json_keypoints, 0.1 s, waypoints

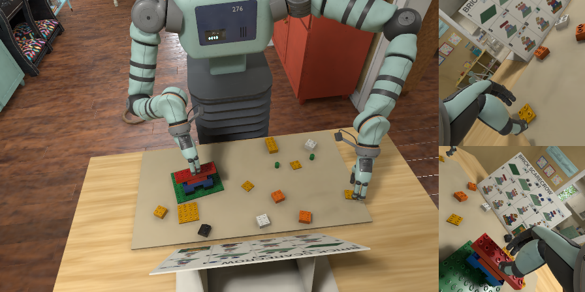R 428 -152 916, 0 0 -100, 98 21 0, 23, tips 13 21 104, 18 57 105, 4 56 105. L 519 325 829, 0 -1 -100, -97 24 0, 40, tips 13 -13 104, 18 -65 105, 4 -65 105. Base. Camera 965 -72 1594, -67 0 -75, 9 99 -8
{"right": {"points": [428.3, -151.6, 1036.3, 407.4, -156.1, 916.3, 449.6, -147.2, 916.3], "thumb": [13.1, 20.9, 104.4], "index": [17.8, 57.4, 105.1], "middle": [3.8, 55.8, 105.2]}, "left": {"points": [519.0, 325.4, 949.5, 489.6, 331.9, 829.5, 547.9, 317.5, 829.5], "thumb": [13.0, -12.6, 104.3], "index": [17.6, -65.3, 105.0], "middle": [3.7, -65.3, 105.1]}, "base": [0.0, 0.0, 0.000]}

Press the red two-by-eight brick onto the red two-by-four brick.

{"right": {"points": [427.5, -151.8, 1035.3, 411.6, -155.2, 915.3, 443.7, -148.4, 915.3], "thumb": [13.1, 26.0, 104.4], "index": [17.8, 52.2, 105.1], "middle": [3.8, 49.2, 105.2]}, "left": {"points": [519.1, 324.8, 949.6, 489.3, 331.3, 829.7, 548.2, 317.0, 829.6], "thumb": [13.1, -11.4, 104.3], "index": [17.6, -65.1, 104.9], "middle": [3.8, -65.1, 105.0]}, "base": [0.7, -0.4, 0.000]}
